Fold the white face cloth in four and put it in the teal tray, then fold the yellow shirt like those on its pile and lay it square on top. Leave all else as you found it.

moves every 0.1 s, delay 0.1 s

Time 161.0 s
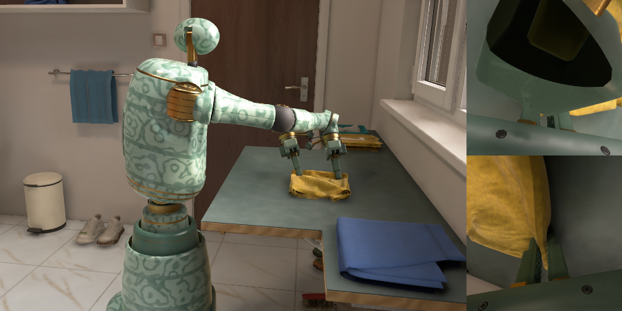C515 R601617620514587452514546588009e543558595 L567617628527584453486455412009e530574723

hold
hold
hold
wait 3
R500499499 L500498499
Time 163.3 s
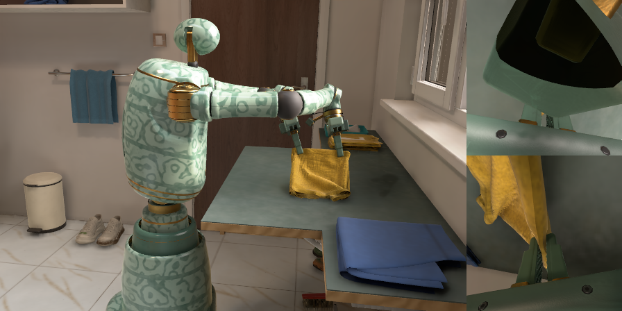C515 R599593613515591462515536592008e546544578 L566593621528588462485465407008e538556713

R497479493504500499500 L497479492504500499500
R497479492504500499500 L497479492504500499500
R496479492504500500500 L496478492504500499500
R496478493504500500500 L496479493504500499500
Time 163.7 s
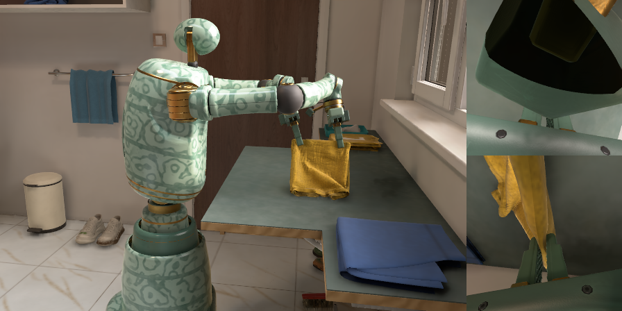C515 R598584610516593468515530594008e545539571 L565584618529590467485471406007e539547707

R496479494504500499500 L496479494504500499500
R496478495504500499500 L496478495505500500500
R496478495505500500500 L496478496505501500500
R496477496506502499500 L497477497506502499500
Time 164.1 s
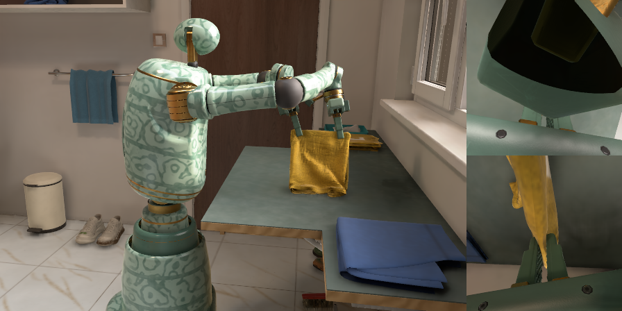C515 R596575607517595473515524596008e544534566 L563575615530592473485477404007e539538702

R496476495506504499500 L497476499506503498500
R495474494507506499500 L496475501507506498500e496481491
R494475493507509498500 L496475504507509498500e497486493
R494479493507511498500 L498479505507511498500e497487496
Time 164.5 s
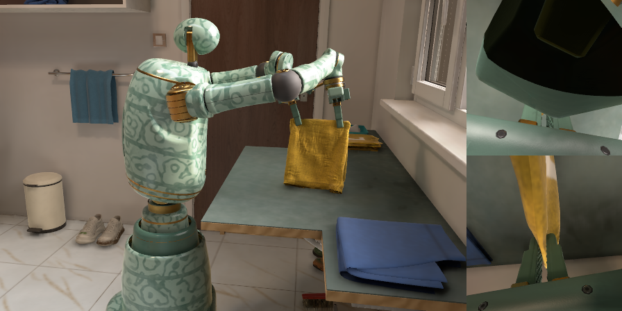C515 R595565605517597481522515596008e542528561 L562565615530593480478486403007e538529697

R496485493506511498500 L500485505507511498500e498491497
R497490494506511498500 L501490506506511498500e499495498
R497493495505510498500 L501494506505510498500e500499501
R497495496505510498500 L502495506505510498500e499497502
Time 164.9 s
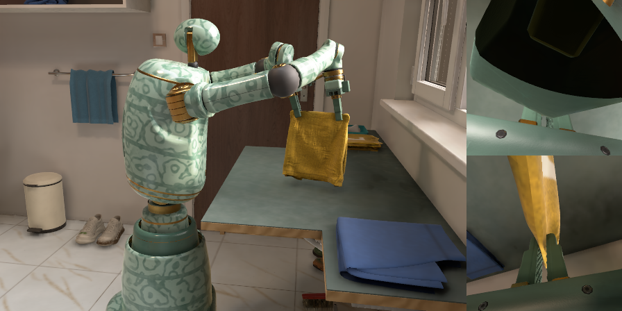C515 R593560602518598487538505593008e539524556 L562559618530594483463496407007e537525696

R497496496505511498500 L503496507505511498500e500499501
R497495496505511498500 L503495507505511497500
R496496496505511497500 L503497507505511497500
R496496497504511497500 L503496508504511497500
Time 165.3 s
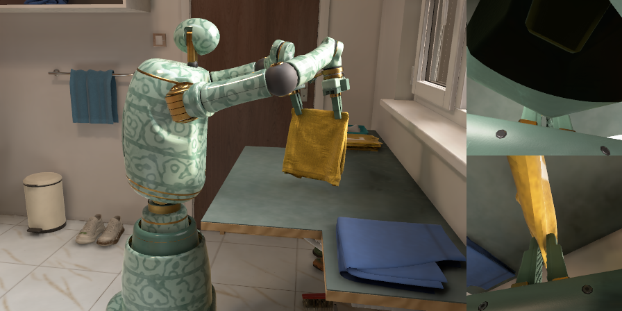C515 R592558601519598491552497586008e537523552 L564558620531594486449504414007e537525697

R496496497504511497500 L503496508504511497500
R496496498504511497500 L504496509504511497500
R496497498504511497500 L504497508504511497500
R496497498503512497500 L505498508503512497500
